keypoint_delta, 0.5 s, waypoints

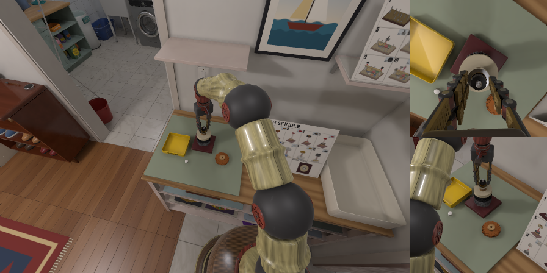R -6 756 642, 0 100 0, 94 0 35, 37. Camera 1768, 0 80 60, 100 0 0

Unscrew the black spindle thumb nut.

R500500501510501556492501444
